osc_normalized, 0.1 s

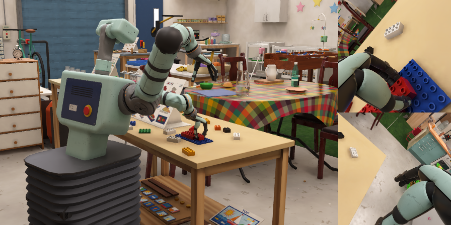R 371 -312 341, 0 0 -100, 91 -42 0, 81, tips 13 -10 103, 18 89 104, 3 90 105. L 565 -160 29, 1 0 -100, -97 25 -2, 26, tips 13 -15 105, 18 -54 105, 4 -54 105. Base. Camera -1006 -1324 563, 74 64 -21, 66 -75 0

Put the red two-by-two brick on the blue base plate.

[0.000, 0.000, 0.000, 0.000, 0.000, 0.000, -1.00, 0.000, 0.000, 0.000, 0.000, 0.000, 0.000, 0.000, 0.000, 0.000, -0.009, 0.001, -0.018, 0.000, 0.000, 0.000, 0.75, 0.006, -0.050, -0.031, 0.000, 0.031, -0.019, 0.000, 0.013, -0.006, 0.000, 0.000, 0.000]
